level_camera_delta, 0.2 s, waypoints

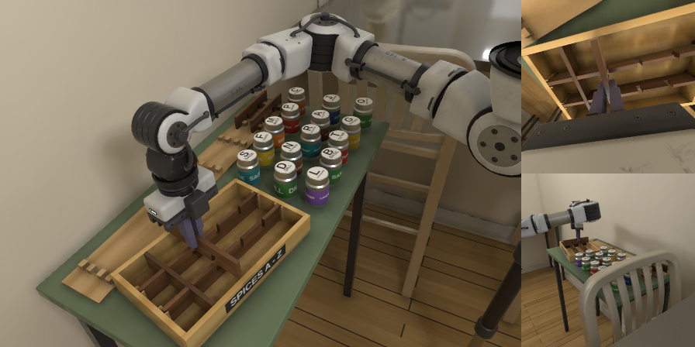R -150 505 463, 4 100 -2, 63 -1 77, 7. Base. Camera 585, -4 62 78, 100 7 0

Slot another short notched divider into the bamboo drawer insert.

R500504500499500500493 B500500500
